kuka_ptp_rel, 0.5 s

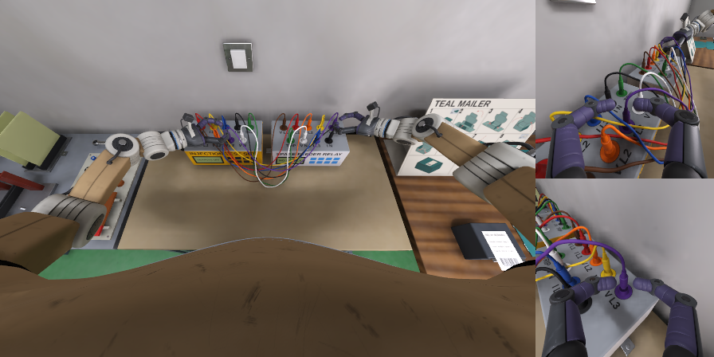R joints 51 34 -60 37 -31 35 127, 595 -270 151, 59 70 -40, 75 -66 -2, 21, tips 0 -19 130, 0 19 131. L joints 27 27 -22 69 -47 11 110, 532 151 183, 55 -80 -26, -82 -57 -1, 23, tips 0 19 130, 0 -20 131. Torso joints 673. Base. Head 0 63. Camera 80 0 672, 45 0 -89, 0 -100 0

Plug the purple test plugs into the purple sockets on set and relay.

R: PTP_REL {A1 -32.56, A2 14.96, A3 34.02, A4 43.40, A5 1.23, A6 -23.18, A7 21.64}
R: GRIP(21.1)
L: PTP_REL {A1 -1.66, A2 10.08, A3 8.76, A4 32.04, A5 -9.86, A6 -20.85, A7 25.66}
L: GRIP(20.7)
L: SET_index({index_x 0.0, index_y 1.0, index_z -0.6})
